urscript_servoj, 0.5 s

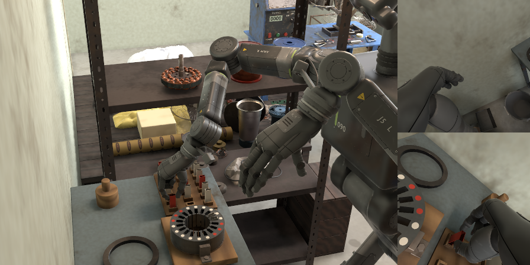R joints 85 55 -111 111 36 -57 85, 478 -247 57, 0 1 -100, 100 -10 0, 7, tips 15 32 124, 16 64 125, 7 44 75, -10 40 66, -21 39 60. L joints 106 55 -63 113 82 -103 54, 424 239 432, 0 0 -100, -100 0 0, 96, tips 15 12 123, 21 -106 124, 4 -106 125, -13 -107 122, -28 -104 102. Torso joints 348. Camera 806 901 964, -29 -81 -50, -94 34 0
servoj([1.4798, 0.9628, -1.9431, 1.9441, 0.6253, -0.9924, 1.4854]) # right
rq_move(238) # right
set_thumb([0.015, 0.032, 0.124]) # right
set_index([0.016, 0.064, 0.125]) # right
set_middle([0.007, 0.044, 0.075]) # right
set_ring([-0.010, 0.040, 0.066]) # right
set_little([-0.021, 0.039, 0.060]) # right
servoj([1.8417, 0.9616, -1.0973, 1.9741, 1.4274, -1.7948, 0.9442]) # left
rq_move(0) # left
set_thumb([0.015, 0.012, 0.123]) # left
set_index([0.021, -0.106, 0.124]) # left
set_middle([0.004, -0.106, 0.125]) # left
set_ring([-0.013, -0.107, 0.122]) # left
set_little([-0.028, -0.104, 0.102]) # left
set_torso([0.348])

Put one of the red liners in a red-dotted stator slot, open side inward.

servoj([1.5812, 0.9901, -1.9443, 1.9961, 0.7240, -1.0345, 1.4350]) # right
rq_move(255) # right
set_thumb([0.016, 0.042, 0.121]) # right
set_index([0.017, 0.056, 0.123]) # right
set_middle([0.007, 0.044, 0.070]) # right
set_ring([-0.010, 0.040, 0.063]) # right
set_little([-0.020, 0.039, 0.056]) # right
servoj([1.8393, 0.9631, -1.0980, 1.9764, 1.4263, -1.7928, 0.9451]) # left
set_torso([0.349])
